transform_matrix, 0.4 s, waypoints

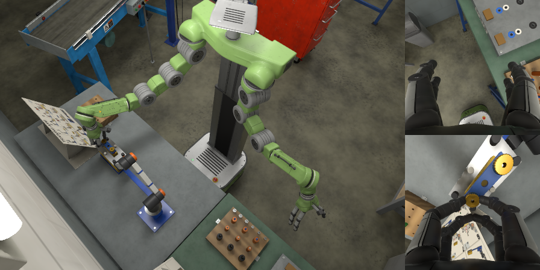R 662 -330 186, 0 0 -100, 77 64 0, 19, tips 18 -17 146, 18 18 146, -18 5 141, -18 -5 141. L 269 718 261, 17 47 -87, 91 -42 -5, 126, tips 18 74 147, 18 -74 147, -18 -74 147, -18 74 147. Base. Camera 845 541 1505, -39 -32 -86, -68 73 4
right matrix: -0.640 0.768 0.002 0.662 0.768 0.640 0.002 -0.330 0.000 0.003 -1.000 0.186; gripper: 0.019; thumb: 0.018 -0.017 0.146; index: 0.018 0.018 0.146; middle: -0.018 0.005 0.141; ring: -0.018 -0.005 0.141
left matrix: 0.384 0.908 0.167 0.269 0.778 -0.416 0.471 0.718 0.497 -0.051 -0.866 0.261; gripper: 0.126; thumb: 0.018 0.074 0.147; index: 0.018 -0.074 0.147; middle: -0.018 -0.074 0.147; ring: -0.018 0.074 0.147
base: 0.000 0.000 0.000

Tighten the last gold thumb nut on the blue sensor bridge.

right matrix: -0.426 0.905 0.002 0.658 0.905 0.426 0.000 -0.332 -0.001 0.002 -1.000 0.188; gripper: 0.004; thumb: 0.019 0.016 0.128; index: 0.018 -0.027 0.117; middle: -0.018 -0.024 0.122; ring: -0.018 0.024 0.122
left matrix: 0.384 0.908 0.167 0.269 0.778 -0.416 0.470 0.719 0.497 -0.051 -0.866 0.261
